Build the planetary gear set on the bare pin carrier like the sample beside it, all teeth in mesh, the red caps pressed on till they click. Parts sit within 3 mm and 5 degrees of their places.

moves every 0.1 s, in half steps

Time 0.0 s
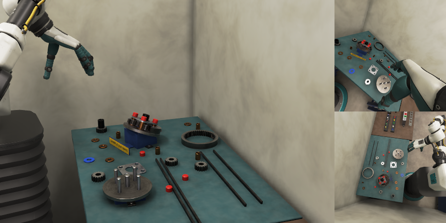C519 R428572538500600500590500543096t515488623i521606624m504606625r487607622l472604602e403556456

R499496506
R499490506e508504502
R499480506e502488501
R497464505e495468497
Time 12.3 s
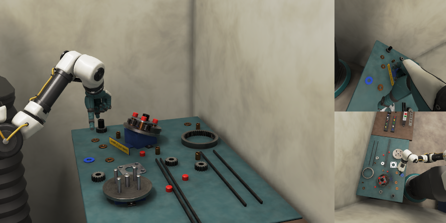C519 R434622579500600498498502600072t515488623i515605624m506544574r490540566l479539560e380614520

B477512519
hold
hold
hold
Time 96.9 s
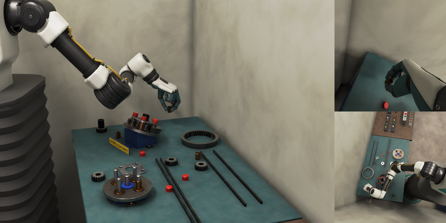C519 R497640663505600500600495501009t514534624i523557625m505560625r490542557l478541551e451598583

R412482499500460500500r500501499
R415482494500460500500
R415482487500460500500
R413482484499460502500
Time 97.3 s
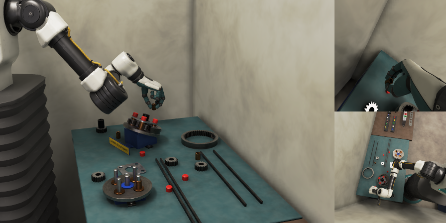C519 R481637662506600502596494527009t514534624i523557625m505560625r490542556l478541551e449599573

R409480478499460502500
R403480475499462502500
R402480470500464500500
R401480467500468500500
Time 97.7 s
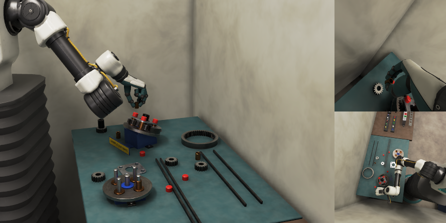C519 R463634657505600503586495551009t514534624i523557625m505560625r490542556l478541551e445599563

R406480465500474500500
R416482468499480502500
R428486471499486502500
R440488477500490500500
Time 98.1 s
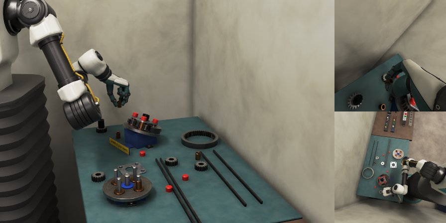C519 R447630650504600503577495563009t514534624i523557625m505560625r490542556l478541551e429607556

R457492484500492500500
R477494494
hold
hold
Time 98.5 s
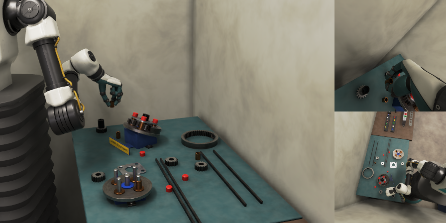C519 R441629648504600504575494566009t514534624i523557625m505560625r490542556l478541551e419610554

hold
hold
hold
R494498504
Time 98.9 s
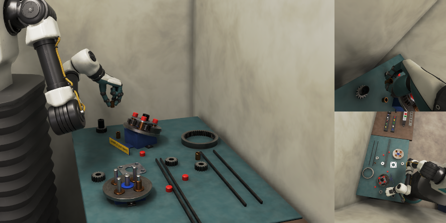C519 R441629648504600504575495566009t514534624i523557625m505560625r490542556l478541551e419610555

R496500505
R496500505
hold
hold
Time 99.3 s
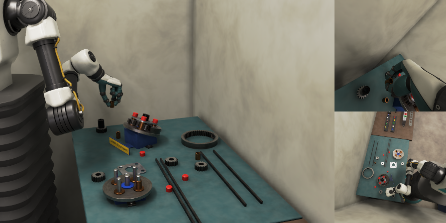C519 R441630648504600504575495566009t514534624i523557625m505560625r490542556l478541551e418611555

hold
B499499500
B495498499
B488496498
B481493497
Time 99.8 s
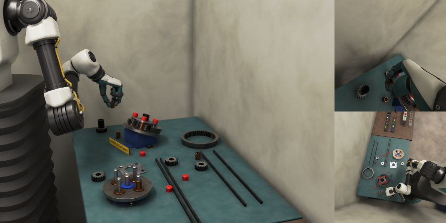C519 R442630647504600503575495566009t514534624i523557625m505560625r490542556l478541551e419611553

B475491496
B470489494
B465487493
B461485493
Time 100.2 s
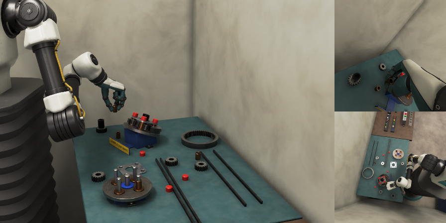C519 R446630632504600503576495564009t514534624i523557625m505560625r490542556l478541551e422611539

B456484492
B452483491
B449482490
B447480490
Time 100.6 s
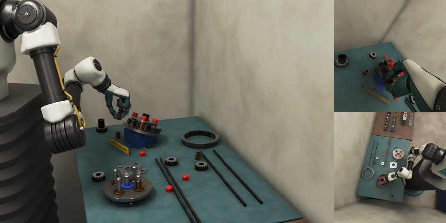C519 R453630609504600503578495562009t514534624i523557625m505560625r490542556l478541551e426611517

B446480490
B445480490
B445480490
B446480490
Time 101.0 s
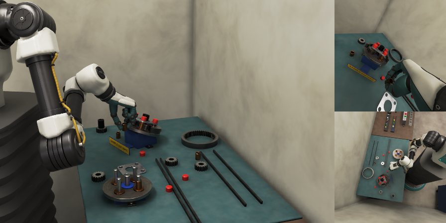C519 R461630582504600503580495560009t514534624i523557625m505560625r490542556l478541551e431611491

B447481490
B449482490
B451482491
B456483492
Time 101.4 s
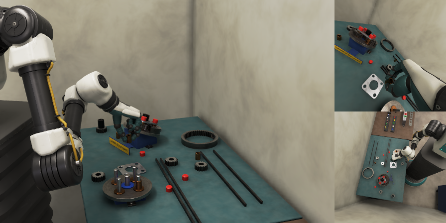C519 R467630556504600503582495558009t514534624i523557625m505560625r490542556l478541551e434611466

B460485493
B465487493
B469489494
B475491495
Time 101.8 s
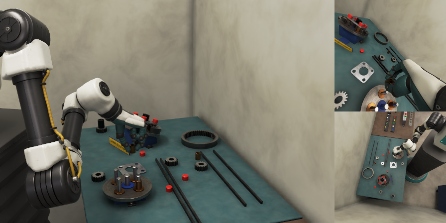C519 R471630538504600503583495556009t514534624i523557625m505560625r490542556l478541551e436611449

B481493496
Rt503517494i498491496 B488495498
B494498499
hold
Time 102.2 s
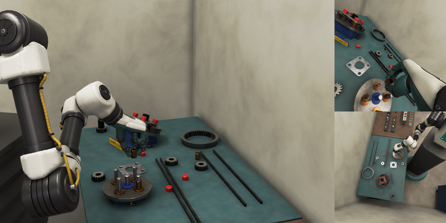C519 R472630531504600503583495555009t515534624i523557625m505559625r490542556l478541551e437611443

hold
hold
hold
hold
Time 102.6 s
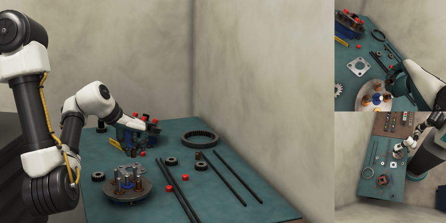C519 R472630532504600503583495555009t515534624i523557625m505559625r490542556l478541551e437611442

hold
hold
Rt501518494
hold
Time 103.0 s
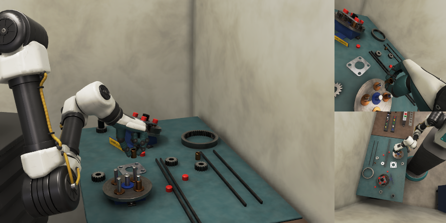C519 R472630531504600503583495555009t515534624i523557625m505559625r490542556l478541551e437611442

hold
hold
R498512504
R497528505
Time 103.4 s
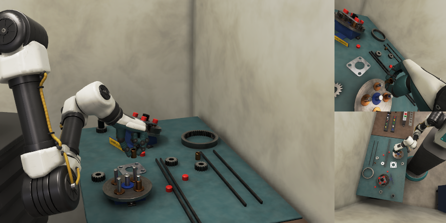C519 R472630531504600503583495555009t514534624i523557625m505559625r490542556l478541551e437611442

R497534505
R497528505
R498516504
hold
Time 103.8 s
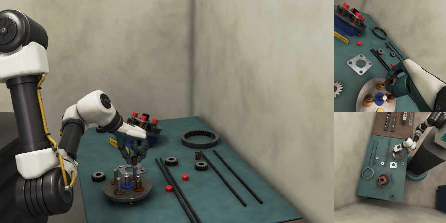C519 R472636532504600503583495555009t514534624i523557625m505559625r490542556l478541551e434611441

hold
hold
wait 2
R499498502
hold
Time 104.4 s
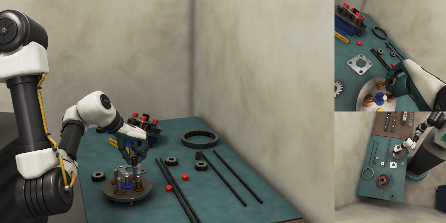C519 R472636532504600503583495555009t514534624i523557625m505559625r490542556l478541551e434611441

hold
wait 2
R497500503500502500500
R497504503
R498508504
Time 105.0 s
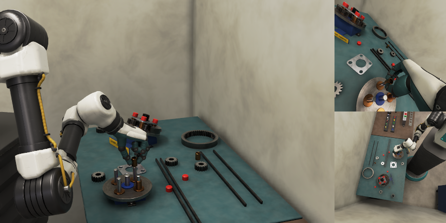C519 R472637532504600503584495555009t514534624i523557625m505559625r490542556l478541551e433611441

R498510504
R498510504
hold
hold
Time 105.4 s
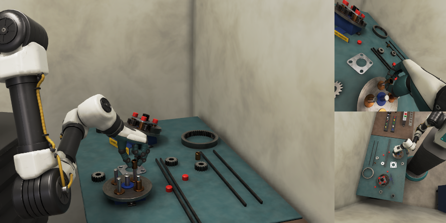C519 R472639532504600503584495555009t514534624i523557625m505559625r490542556l478541551e433611441

R497498501
hold
hold
R498510504
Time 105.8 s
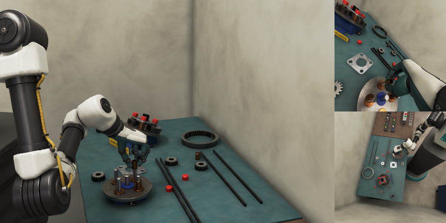C519 R472639532504600503584495555009t514534624i523557625m505559625r490542556l478541551e433611441

R498524504
R497536501
R497536501
R497530501
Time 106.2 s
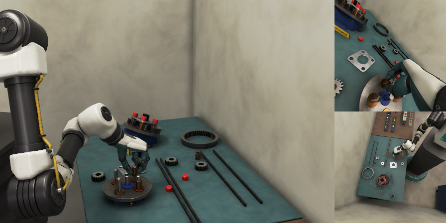C519 R472646532504600503584495555009t514534624i523557625m505559625r490542556l478541551e430611440

R499522502
R499512502
hold
hold
hold
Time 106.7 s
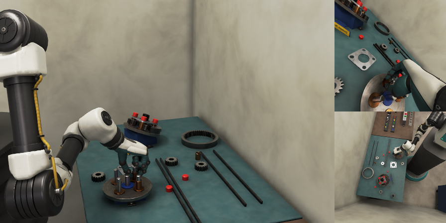C519 R472648532504600503584495555009t514534624i523557625m505559625r490542556l478541551e429611440

hold
hold
R499500502
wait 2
Rt500509497i499496499m500495498
Rt500499500i500499500m500499500
Rt500498500i500502500m500502500
Rt500497500i500503500m500504500
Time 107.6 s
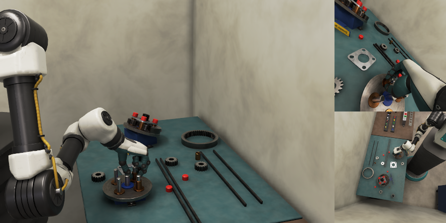C519 R472648532504600503584495555012t514532624i523558625m505560625r490542556l478541551e430611440

hold
Rm500502500
Ri500502500r500499501l500499501
Rt501500500i500502500r500497503l501498503
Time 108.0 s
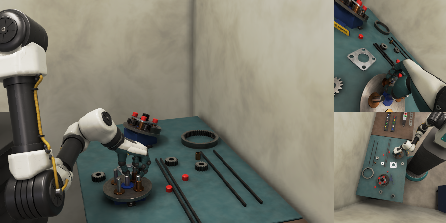C519 R472649532504600503584495555017t514530624i523561625m505563625r490542557l478541551e430611440

R497486503i500502500m501500500r500498506l500498505
R497466503
R502444505498498499500i500501500r500500503
R509426513498494499500r500500502l501500502
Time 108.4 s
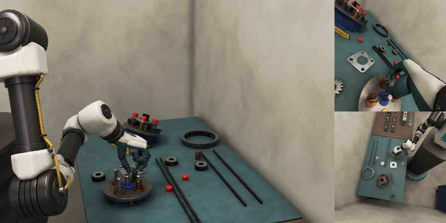C519 R473642532504600503583495555018t515530624i523563625m506563625r490540562l478539556e431611440

R529432533500486500500r500500502
R555454558500478500500r500500502l501500502
R573482576500470500500r500500502l500500502
R576500579500462500500r500500502
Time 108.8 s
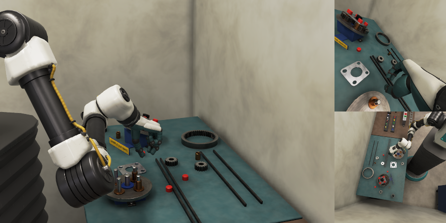C519 R484635543504600503573495568018t515530624i523563625m506563625r490540565l479539559e455605445

R568508573500458500500
R558510564500458500500l500500501
R553508557500458500500
R550508554500458500500
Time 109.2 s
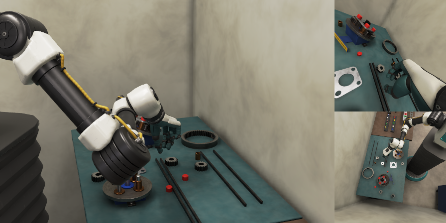C519 R495637555502600503552496586018t515530624i523563625m506563625r490540566l478539560e473595451

R551510552500458500500
R551510552502458501500
R554510556503458499500
R558510560503458499500
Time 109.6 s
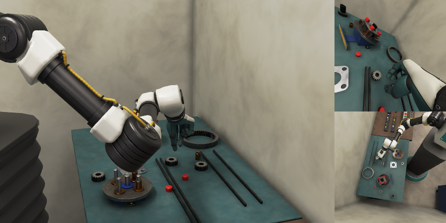C519 R506639565501600504526496597018t515530624i523563625m506563625r490540566l478539560e479592460

R561510563501460498500
R566512568500462500500
R561516563500468500500
R553518557501474498500
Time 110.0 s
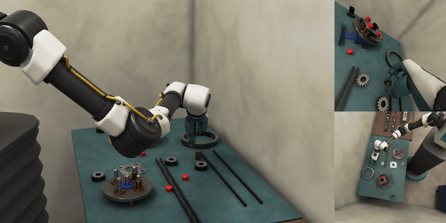C519 R519643577499600505503495600018t515530624i523563625m506563625r490540566l478539560e478594480

R540522543501482498500
R527526528501488498500
R516522514501492498500
hold
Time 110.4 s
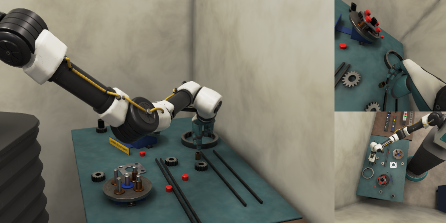C519 R524648583499600505494495600018t515530624i523563625m506563625r490540566l478539560e476592495

R500500500
hold
hold
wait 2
R497494497
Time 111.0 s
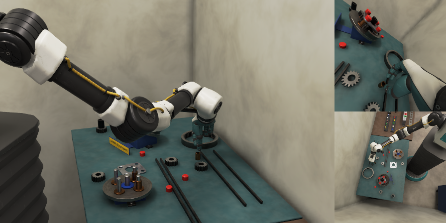C519 R524648583500600505494495600018t515530624i523563625m506563625r490540566l478539560e476592496

R496492494
hold
hold
hold
R495512497t500498500i501502500m500502500
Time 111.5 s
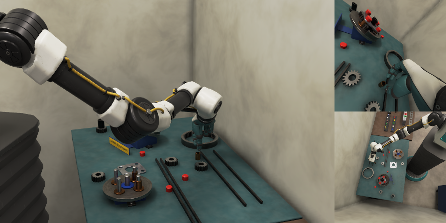C519 R524647583500600505494495600018t515530624i523563625m506563625r490540566l478539560e476592495

R493528497
R493534497
R495528497
R496520498
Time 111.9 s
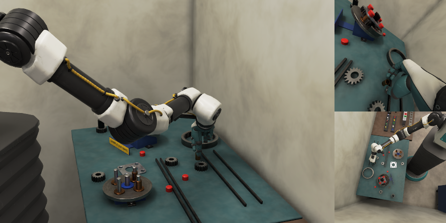C519 R523653582500600505494495600022t515528624i524565625m506565625r490540566l478539560e475593497

R496516498
hold
hold
R499496497500500500500
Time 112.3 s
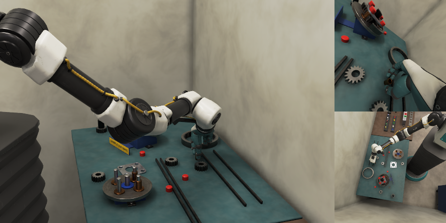C519 R523656582500600505494495600022t515528624i524565625m506565625r490540566l478539560e474593498

hold
hold
hold
Rt500505500i500496500m500495500
hold
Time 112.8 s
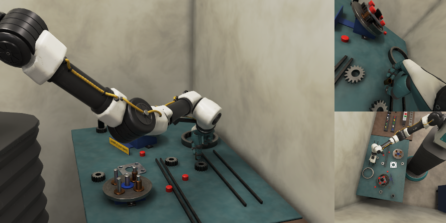C519 R523656582500600505494495600020t515529624i524565625m506564625r490540566l478539560e474593498

Ri499496500m500495500
Rt500504500i499495500m500495500
Rt500499500m500499500
hold
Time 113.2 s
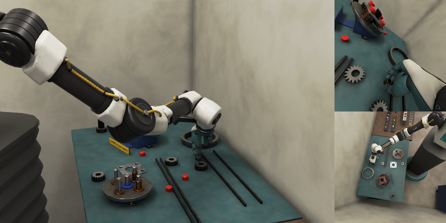C519 R523656582500600505494495600013t515532625i523560626m507560626r490540566l478539560e474593498

R496496498t501508498i500498499m500496498r500500499l501500499
Rt502517495i499496498m499492497r500500497l501500497
hold
Ri499494498r500500497l501500497
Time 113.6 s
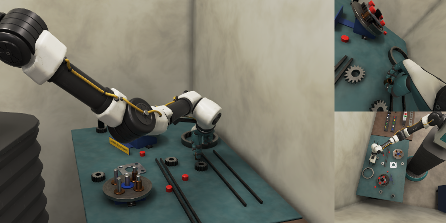C519 R523656582500600505494495600010t515534624i523560625m506559625r490540563l479539557e474593498

R496486498t501513496i499493498r500500497l501500497
R496472498m500492497
R491456491500494500500r500500497l500500498
R476446480500486500500r500500497l500500498
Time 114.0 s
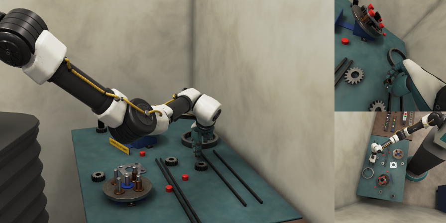C519 R523652582500600505493495600010t515534624i524559625m506559626r490540560l479539554e475593496

R457444465500476500500
R440450448500468500500t501515495i499493497m500492496r500501498l500501498
R430462441500462500500t501516494i499492497
R431472444499460502500t501518494i498491497m500491496
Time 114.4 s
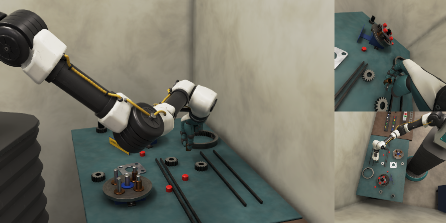C519 R513643574499600505475495597010t515534624i524559625m506558625r491540558l479540552e480591480

R438480449499458502500t501519493m499491495r499501499l500501499
R444484454499456502500
R450486459501458503500r499501499l500501499
R453486463501458503500
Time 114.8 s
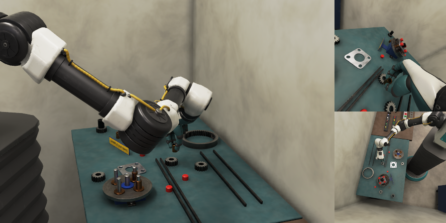C519 R502640564498600504449495586009t515534624i523559625m505558625r490541557l478541551e485586471

R457486465500458500500
R459488465500458500500r500502499
R459488465499458502500
R460488466499458502500
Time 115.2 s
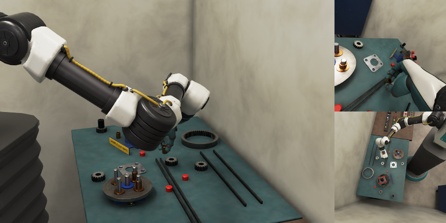C519 R494638558496600504427495568009t515535624i523559625m505558625r490543556l478541551e487583468

R460488468499458502500
R460488468500458500500
R458488467500458500500
R459488465498458499500
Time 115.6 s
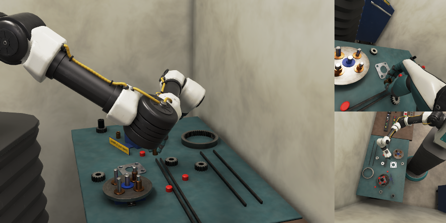C519 R487637551495600503411495545009t515535624i523559625m505558625r490543556l478541551e488582467

R455486464497458501500
R454486461499458502500
R450486459500458500500
R446486455500458500500
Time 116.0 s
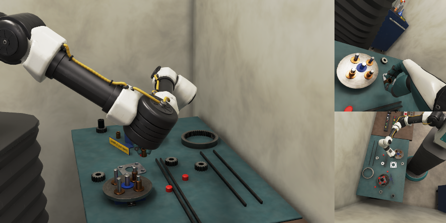C519 R478635544495600501402495519009t515535624i523559625m505558625r490543556l478541551e488581466

R440484453500460500500t500518493i498490496m501491496
R437484446499462502500
R436486448497468501500
R441492451498472499500
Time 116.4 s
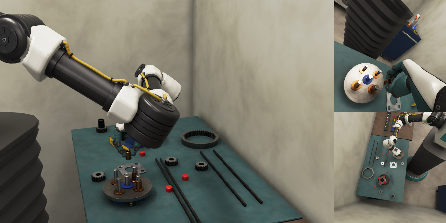C519 R467632534495600500400495494010t514534624i523558625m507559625r490543556l478541551e489579461

R449502459500478500500
R461512469500484500500
R475514482499490502500
R487508494
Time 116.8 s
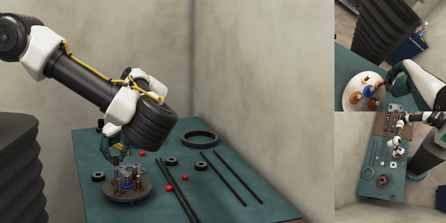C519 R459634528495600499402495482010t514534624i523558625m507559625r490543556l478541551e488580458

hold
hold
hold
Rt503519493i499492497m499491496
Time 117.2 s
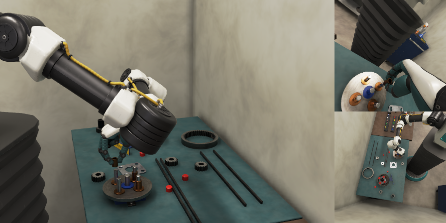C519 R459634528494600499402494482010t514534624i523558625m507559625r490543556l478541551e487581458

hold
R499500502
R498500504
hold
